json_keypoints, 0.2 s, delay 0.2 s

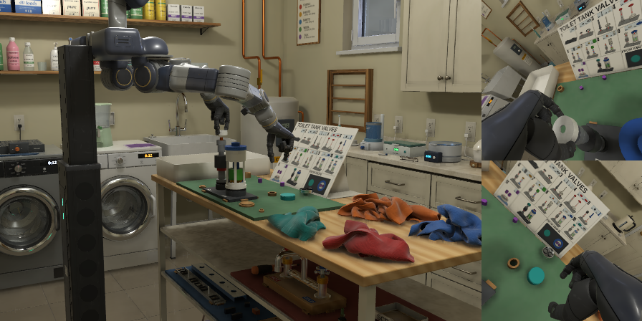R 539 -226 176, 0 0 -100, 99 16 0, 28, tips 14 17 124, 15 77 125, 6 43 74, -10 40 66, -21 40 59. L 443 43 257, 1 0 -100, -82 -57 -1, 28, tips 15 -17 124, 15 -75 125, 6 -45 63, -11 -43 56, -22 -42 51. Base. Camera -468 -1840 451, 46 87 -15, 88 -47 0
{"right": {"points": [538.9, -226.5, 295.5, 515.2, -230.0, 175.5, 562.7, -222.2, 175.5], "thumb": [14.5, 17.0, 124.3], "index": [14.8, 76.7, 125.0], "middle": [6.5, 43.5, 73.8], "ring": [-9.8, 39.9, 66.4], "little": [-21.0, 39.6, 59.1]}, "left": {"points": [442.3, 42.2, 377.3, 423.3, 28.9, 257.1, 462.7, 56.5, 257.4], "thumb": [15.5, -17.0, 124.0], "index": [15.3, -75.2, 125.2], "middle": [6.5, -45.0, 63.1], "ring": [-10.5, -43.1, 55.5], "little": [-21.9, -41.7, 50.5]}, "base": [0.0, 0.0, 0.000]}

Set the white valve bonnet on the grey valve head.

{"right": {"points": [539.3, -225.0, 295.2, 515.6, -228.6, 175.2, 562.9, -220.8, 175.2], "middle": [6.5, 43.7, 73.2], "ring": [-9.9, 39.9, 66.4], "little": [-21.6, 39.7, 58.6]}, "left": {"points": [441.8, 41.9, 375.0, 428.0, 32.6, 255.0, 454.9, 51.7, 255.0], "thumb": [16.2, -28.3, 122.2], "index": [16.4, -63.6, 123.4], "ring": [-10.8, -43.5, 55.3], "little": [-21.5, -41.7, 50.5]}}
